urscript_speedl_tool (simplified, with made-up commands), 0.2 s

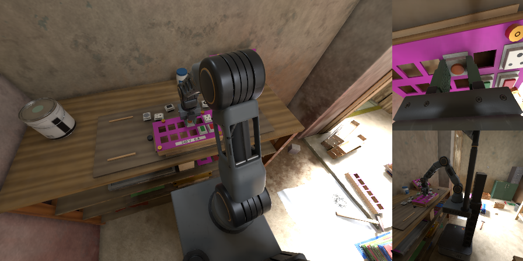R -31 597 479, 0 100 0, 96 0 28, 31. Base. Camera 677, 0 82 57, 100 0 0

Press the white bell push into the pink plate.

speedl(in_tool([-0.001, 0.000, -0.005, 0.00, 0.00, 0.00]), a=5)
rq_move(131)
set_base([0.000, 0.000, 0.00])
